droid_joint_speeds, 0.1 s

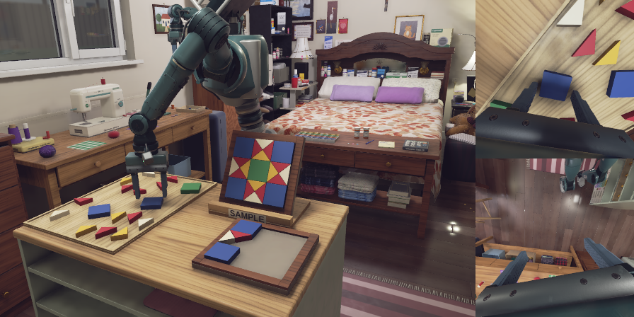R joints -8 122 32 112 -53 96 -145, 343 -330 380, 0 0 -100, 0 100 0, 110. L joints 20 114 -68 117 -86 40 106, 212 520 44, 0 0 -100, 98 18 0, 66. Torso joints 460. Base. Camera -173 1464 461, 13 -94 -31, -99 -13 -3

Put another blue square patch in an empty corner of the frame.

[-0.01, 0.01, 0.00, -0.01, 0.00, 0.00, 0.00, 0.00, 0.00, 0.00, 0.00, -0.01, 0.00, 0.01, 0.00, 0.40, 0.000, 0.000, 0.000, 0.00]
